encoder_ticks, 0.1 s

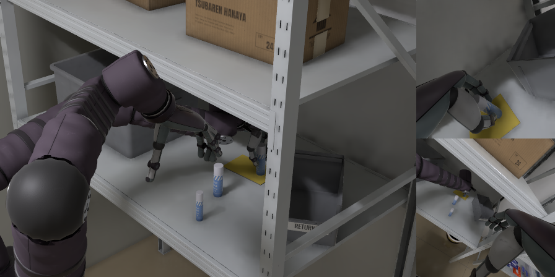R joints -30 -16 15 132 -43 56 61, 403 -97 337, 0 0 -100, 100 0 0, 114, tips 15 -24 137, 21 109 141, 4 109 141, -13 110 136, -28 111 118. L joints 7 71 33 54 -90 37 52, 890 124 54, 13 0 -99, -99 0 -13, 22, tips 15 -21 139, 21 -58 141, 3 -58 141, -12 -52 136, -27 -54 121. Torso joints 535. Camera -309 -957 1034, 59 64 -50, 74 -67 1
1711,1867,2221,3545,1560,2680,2737,114,15,-24,137,21,109,141,4,109,141,-13,110,136,-28,111,118,2131,2855,2424,2667,1021,2469,2639,22,15,-21,139,21,-58,141,3,-58,141,-12,-52,136,-27,-54,121,535

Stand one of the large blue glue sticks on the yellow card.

1711,1867,2221,3545,1560,2680,2737,114,15,-24,137,21,109,141,4,109,141,-13,110,136,-28,111,118,2130,2855,2425,2665,1023,2470,2635,43,15,-9,139,21,-73,140,4,-72,141,-12,-71,136,-27,-72,121,535
